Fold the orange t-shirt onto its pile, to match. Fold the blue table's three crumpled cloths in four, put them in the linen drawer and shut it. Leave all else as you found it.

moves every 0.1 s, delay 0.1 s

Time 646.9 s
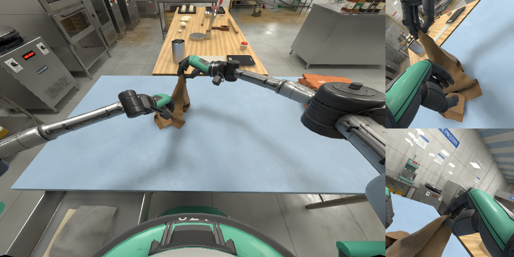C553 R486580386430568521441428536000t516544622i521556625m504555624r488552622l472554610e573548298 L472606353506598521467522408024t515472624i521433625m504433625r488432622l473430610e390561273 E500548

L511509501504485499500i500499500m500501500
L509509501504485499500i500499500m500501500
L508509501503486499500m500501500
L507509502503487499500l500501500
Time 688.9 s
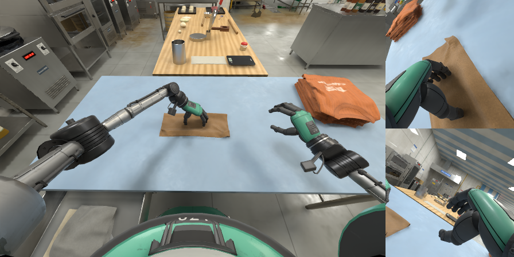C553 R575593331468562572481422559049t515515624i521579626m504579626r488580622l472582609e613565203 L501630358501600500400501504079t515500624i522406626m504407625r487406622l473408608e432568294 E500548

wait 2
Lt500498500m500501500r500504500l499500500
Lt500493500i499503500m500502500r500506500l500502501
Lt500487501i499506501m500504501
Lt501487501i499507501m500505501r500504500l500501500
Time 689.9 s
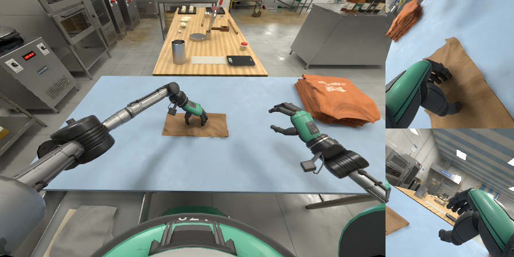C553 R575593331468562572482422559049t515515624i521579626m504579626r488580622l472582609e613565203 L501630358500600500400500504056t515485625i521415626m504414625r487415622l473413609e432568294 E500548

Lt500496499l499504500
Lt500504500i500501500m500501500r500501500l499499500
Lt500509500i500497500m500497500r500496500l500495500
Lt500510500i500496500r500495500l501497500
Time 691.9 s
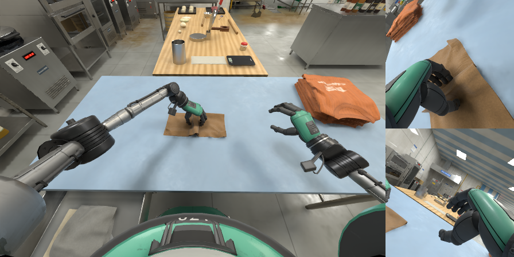C553 R575593331468562572482422559049t515515624i521579626m504579626r488580622l472582609e613565203 L501630358501600500400501504048t515484624i521422625m504421625r487420622l473418609e432568294 E500548

Lt500506500i500497500
hold
Lt501497500i500501500r500505500l500504500
Lt501489500i500505500m500502500r500506500l500506500
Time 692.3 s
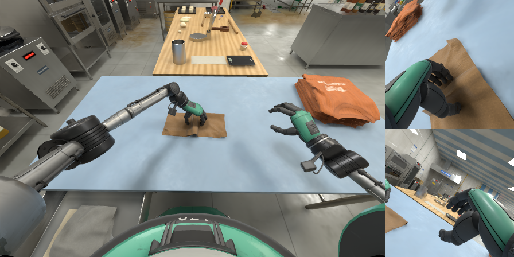C553 R575593331468562572482422559049t515515624i521579626m504579626r488580622l472582609e613565203 L501630358500600500400500504053t515488624i521420625m504421625r487421622l473419609e432568294 E500548

Lt501483498i500508499m500504499
Lt501482497i500509499m500505499
Lt501485497i500508499m500505499r500504500l500503500
Lt501494500m500504501r500505500l500504500
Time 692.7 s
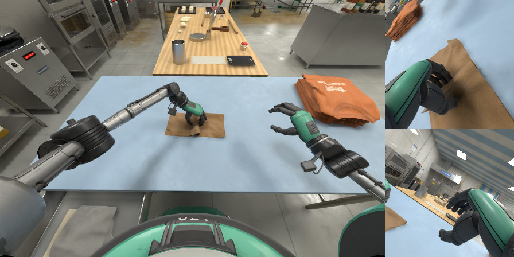C553 R575593331468562572482422559049t515515624i521579626m504579626r488580622l472582609e613565203 L501630358500600500400501504027t516469622i521429624m504426624r487426622l473425609e432568294 E500548

Li500504500m500503501r500505500l500505500
Lt500502501m500503500r500505500l500505500
Lr500504500l500505500
Lt499503501m500502501r500504500
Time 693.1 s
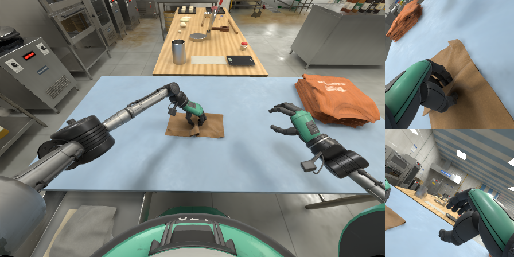C553 R575593331468562572482422559049t515515624i521579626m504579626r488580622l472582609e613564203 L501630358501600500400501504022t516468622i521432624m504430624r487433622l473431609e432568294 E500548

Lt499504501i500500501
Lt499504501
Lr500501500l500501500
Lt500502501l500502500
Lt500502501r500501500
hold
Lt500503500r500498500l499498500
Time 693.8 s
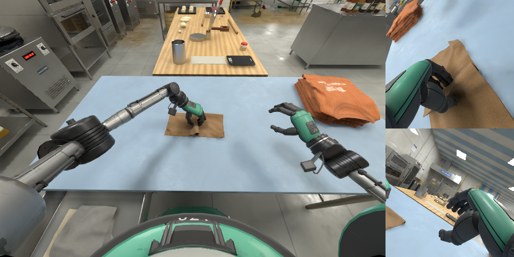C553 R575593331468562572482422559049t515515624i521579626m504579626r488580622l472582609e613565203 L501630358501600500400501504026t515472624i521432625m504431625r487435622l472433609e432568294 E500548

Lt500500501r500498500
Lt500495499i500502500m500501500r500501500l499500500
Lt501491498i500504499m500502499
Lt501491498i500505499m500503499l500502500
Lt501490497i500506498m500503499
Lt501490497i500506499m500503500
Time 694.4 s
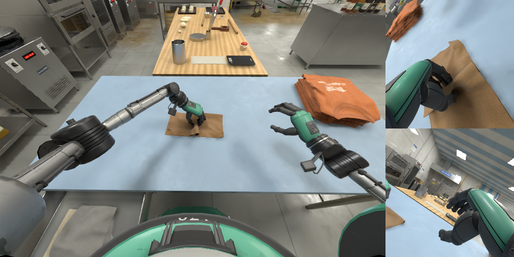C553 R575593331468562572482422559049t515515624i521579626m504579626r488580622l472582609e613565203 L501630358501600500400501504014t516463622i521436624m504434624r487437622l472434609e432568294 E500548

Lt501492497i500505499m500503500r500501500l500501500
Li500504500m500503500l500502500
Lt500496499i500504499r500502500
Lm500502500l500502500
Lt500495499i500504499r500502500l500502500
Li500505499m500502500r500502500
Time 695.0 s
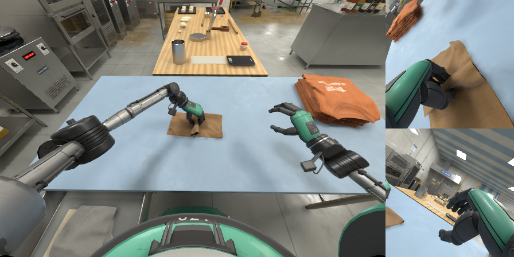C553 R575593331468562572482422559049t515515624i521579626m504579626r488580622l472582609e613564203 L501630358500600500400501504004t516457621i521440624m504438624r487439622l472438609e432568294 E500548

hold
Lt500495499m500502500l500501500
Lt500494498r500501500l500502500
Li500506498m500503499r500502500
Lt500494498
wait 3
L499501499
L499498499e496497502
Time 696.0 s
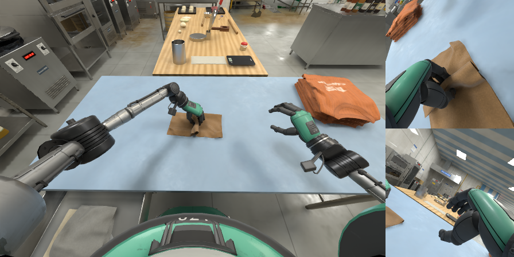C553 R575593331468562572482422559049t515515624i521579626m504579626r488580622l472582609e613564203 L501630358500600500400500504002t516456621i521440624m504439624r487442622l472440609e432568294 E500548

L499495500
L499492500
R500499500 L500490500t500494498i499506499l500501500
L500488500
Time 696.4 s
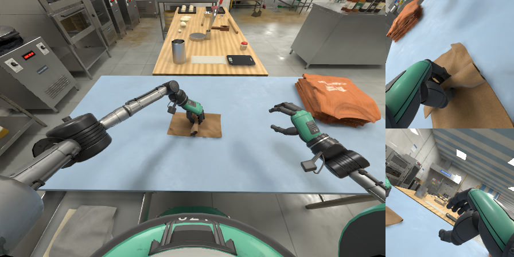C553 R575593331468562572482422559049t515515624i521579626m504579626r488580622l472582609e613564203 L500627358500600500400500504001t516456621i521440624m504440624r487442622l472440609e430566294 E500548

L500487500i499507498m500502500r500501500
L499487500t501493498m500503500l500501500
L500487500i500507498r500502500
L500486500t501492497i500508498l500501500
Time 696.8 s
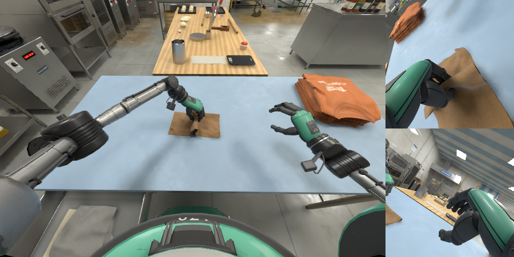C553 R575593331468562572482422559049t515515624i521579626m504579626r488580622l472582609e613564203 L500621358500600500400500504001t516456622i521440625m504440625r487443622l472441609e428564295 E500548

L500486500m500503499l500501500
L500487500m500504499r500501500l500501500
L500489500t501491497r500501500l500501500
L500491500i500509497l500501500
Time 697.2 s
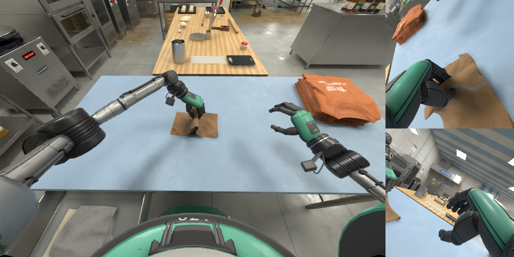C553 R575593331468562572482422559049t515515624i521579626m504579626r488580622l472582609e613564203 L500617358500600500400500504001t516456622i521441625m504441625r487444622l472442609e427563295 E500548

L500493500r500502499l500501500
L500495499t501490496m501504498l500501500
L500497499
Ll500501500
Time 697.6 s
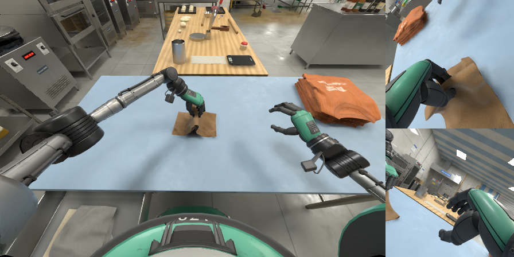C553 R575593331468562572482422559049t515515624i521579626m504579626r488580622l472582609e613564203 L500614358500600500400500504000t517456622i522441625m504441625r487445621l472444609e426562296 E500548

hold
L500500500
hold
L500497500
L500495500
L500492500500501500500
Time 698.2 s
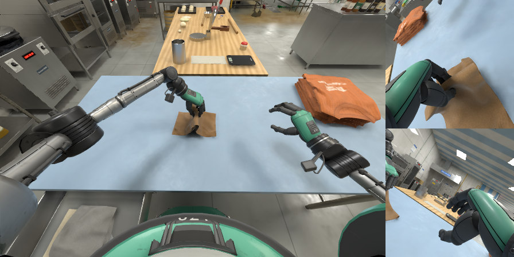C553 R575593331468562572482422559049t515515624i521579626m504579626r488580622l472582609e613564203 L500613358500600500400500504000t517456622i522441625m504441625r487445621l472444609e426562296 E500548

L500490500
L500488499
L499487499
L499485499
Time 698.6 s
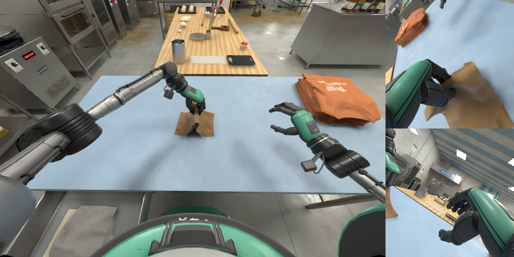C553 R575593331468562572482422559049t515515624i521579626m504579626r488580622l472582609e613564203 L500608358500600500400500505000t517456622i522441625m504441625r487445621l472444609e426560296 E500548

L499484499e495491502
L499483499500501500500
L498482499
L499482498500501500500
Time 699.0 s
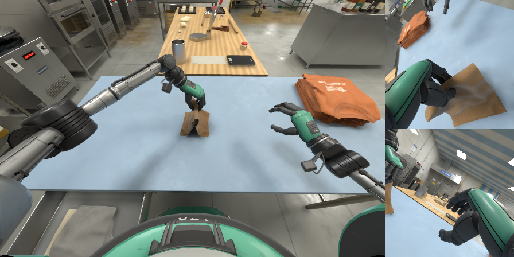C553 R575593331468562572482422559049t515515624i521579626m504579626r488580622l472582609e613564203 L500602357500600500400500506000t517456622i522441625m504441625r487445621l472444609e424557297 E500548

L499481498
L498481497500501500500
L498481497500502500500
L497482496
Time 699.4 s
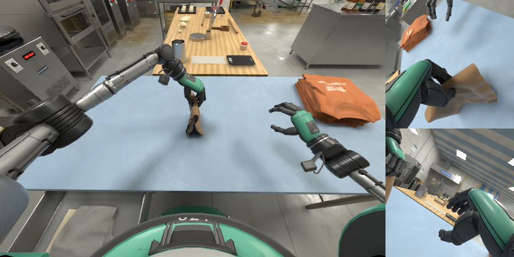C553 R575593331468562572482422559049t515515624i521579626m504579626r488580622l472582609e613564203 L499593356500600500400500508000t517456622i522441625m504441625r487445621l472444609e422554298 E500548

L497483495500501500500
L497484495500501500500
L497484495499502500500
L497485494
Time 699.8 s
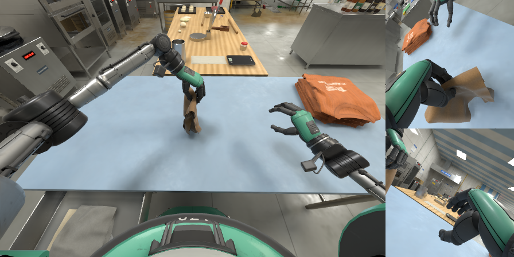C553 R575593331468562572482422559049t515515624i521579626m504579626r488580622l472582609e613564203 L498586354500600500400500510000t517456622i522441625m504441625r487445621l472444609e421552298 E500548

L497487494500501500500
L497489495
L498490496500501500500
L499492497
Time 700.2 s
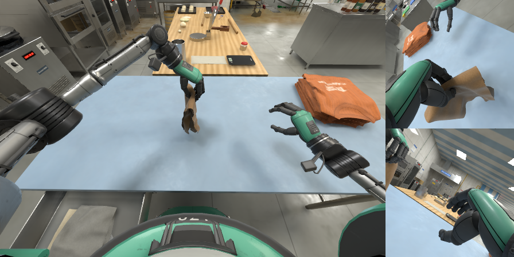C553 R575593331468562572482422559049t515515624i521579626m504579626r488580622l472582609e613564203 L497582352500600500401500511000t517456622i522441625m504441625r487445621l472444609e419551298 E500548

L499495498
L499497498
hold
hold
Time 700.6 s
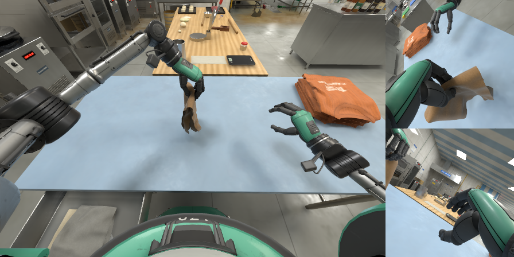C553 R575593331468562572482422559049t515515624i521579626m504579626r488580622l472582609e613564203 L497580351500600500401500511000t517456622i522441625m504441625r487445621l472444609e418550297 E500548

hold
hold
L500500500
hold
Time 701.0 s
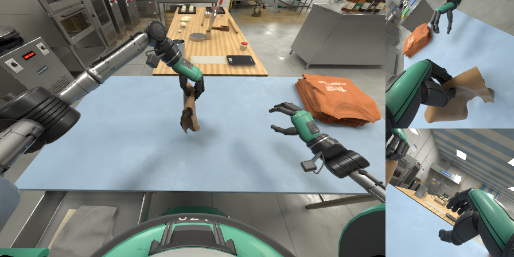C553 R575593331468562572482422559049t515515624i521579626m504579626r488580622l472582609e613564203 L497580351500600500401500511000t517456622i522441625m504441625r487445621l472444609e418550297 E500548

hold
hold
hold
hold
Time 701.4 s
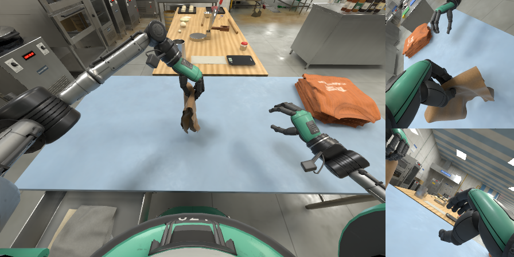C553 R575593331468562572482422559049t515515624i521579626m504579626r488580622l472582609e613564203 L497580351500600500401500511000t517456622i522441625m504441625r487445621l472444609e418550297 E500548

hold
hold
hold
hold
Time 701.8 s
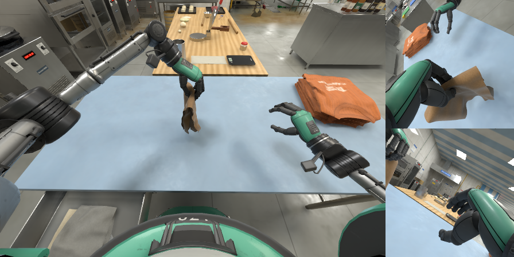C553 R575593331468562572482422559049t515515624i521579626m504579626r488580622l472582609e613564203 L497580351500600500401500511000t517456622i522441625m504441625r487445621l472444609e418550297 E500548

B498500500
B489501500
B475502500
B461503500
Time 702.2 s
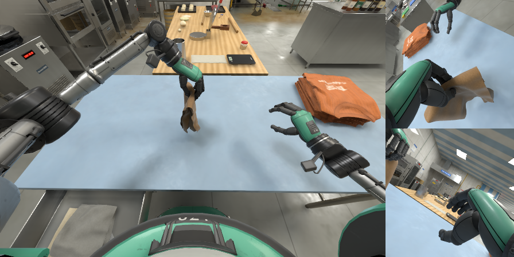C553 R575593331468562571482422560049t515515624i521579626m504579626r488580622l472582609e613564202 L497581351500600499401500511000t517456622i522441625m504441625r487445621l472444609e418550297 E500548

B450504500
B443504500
B439505500
B439505500
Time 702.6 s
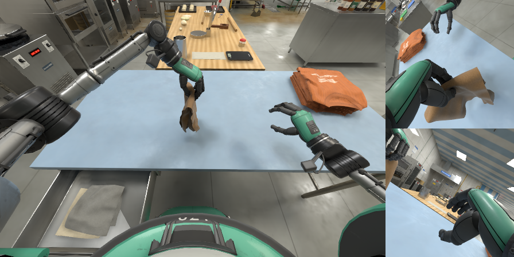C553 R575593331468562572482422559049t515515624i521579626m504579626r488580622l472582609e613564203 L497580351500600500401500511000t517456622i522441625m504441625r487445621l472444609e418550298 E500548

B444504500
B452503500
B462503500
B475502500
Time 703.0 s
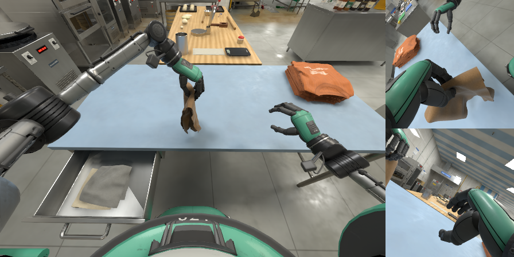C552 R575592331468562572482421559049t515515624i521579626m504579626r488580622l472582609e613565204 L497580352500600500401500511000t517456622i522441625m504441625r487445621l472444609e418551299 E500548

hold
hold
hold
hold
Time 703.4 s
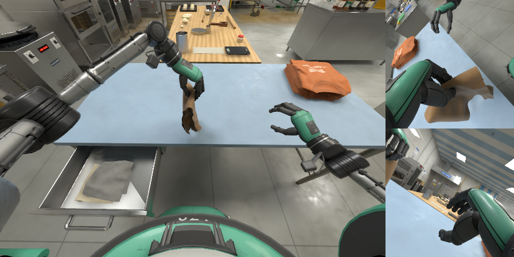C553 R575593331468562572482422559049t515515624i521579626m504579626r488580622l472582609e613564203 L497580351500600500401500511000t517456622i522441625m504441625r487445621l472444609e418550297 E500548

hold
hold
hold
hold
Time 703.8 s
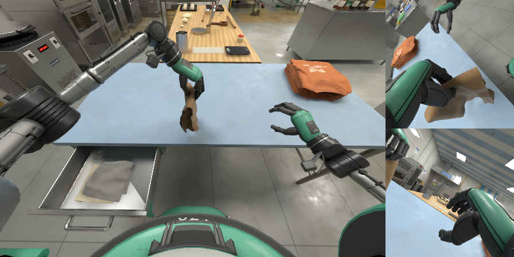C553 R575593331468562572481422559049t515515624i521579626m504579626r488580622l472582609e613564204 L497580351500600500401500511000t517456622i522441625m504441625r487445621l472444609e418550298 E500548

hold
hold
hold
hold
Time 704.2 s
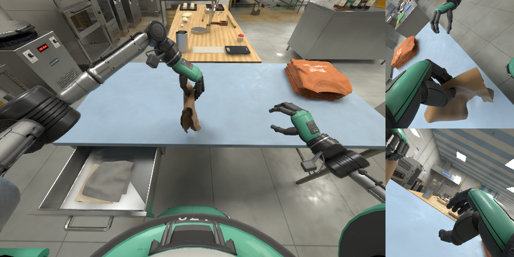C553 R575593331468562572482422559049t515515624i521579626m504579626r488580622l472582609e613564203 L497580351500600500401500511000t517456622i522441625m504441625r487445621l472444609e418550297 E500548

hold
hold
hold
hold
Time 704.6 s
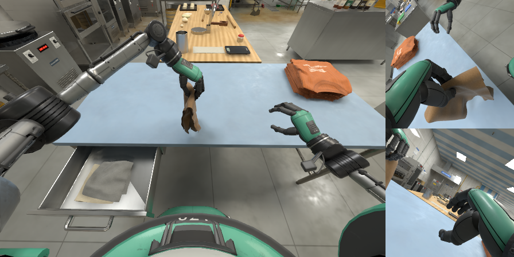C553 R575593331468562572482422559049t515515624i521579626m504579626r488580622l472582609e613564203 L497580351500600500401500511000t517456622i522441625m504441625r487445621l472444609e418550297 E500548

hold
hold
hold
hold
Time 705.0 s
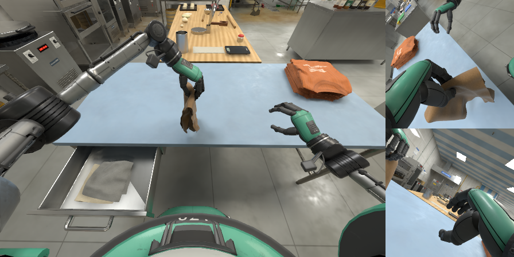C553 R575593331468562572482422559049t515515624i521579626m504579626r488580622l472582609e613564203 L497580351500600500401500511000t517456622i522441625m504441625r487445621l472444609e418550297 E500548

hold
hold
hold
hold
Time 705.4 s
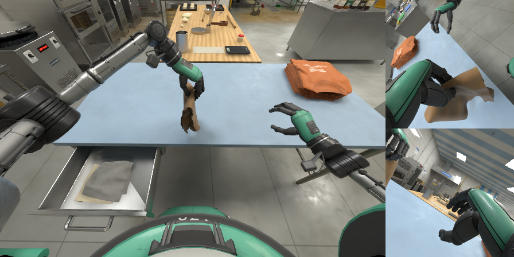C553 R575593331468562572482422559049t515515624i521579626m504579626r488580622l472582609e613564203 L497580351500600500401500511000t517456622i522441625m504441625r487445621l472444609e418550297 E500548

hold
hold
hold
hold
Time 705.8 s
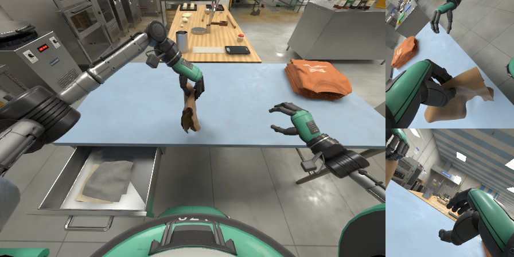C553 R575593331468562572482422559049t515515624i521579626m504579626r488580622l472582609e613564203 L497580351500600500401500511000t517456622i522441625m504441625r487445621l472444609e418550297 E500548

hold
hold
hold
hold
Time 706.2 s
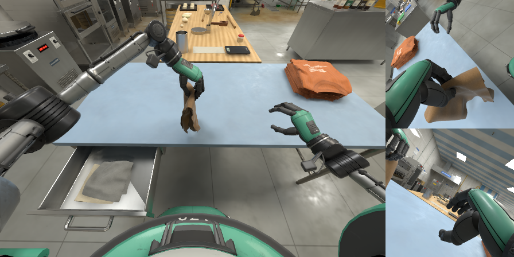C553 R575593331468562572482422559049t515515624i521579626m504579626r488580622l472582609e613564203 L497580351500600500401500511000t517456622i522441625m504441625r487445621l472444609e418550297 E500548

hold
hold
hold
hold
